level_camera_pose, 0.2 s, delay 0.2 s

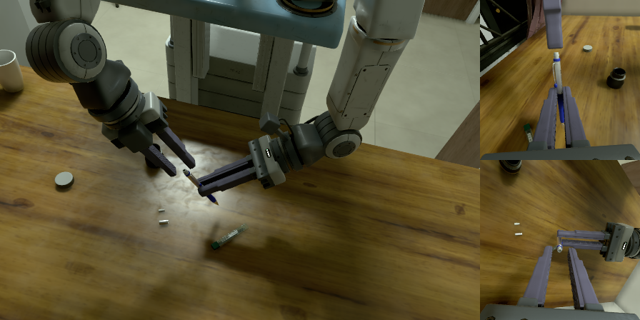R -56 480 375, 48 88 6, 86 -48 16, 24. L -14 546 381, -88 45 -17, -19 0 98, 9. Camera 1386, 7 77 63, 100 -9 0
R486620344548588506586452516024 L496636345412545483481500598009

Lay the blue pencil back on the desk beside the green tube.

R477607342548588506586452516024 L497638344421559481473495596000
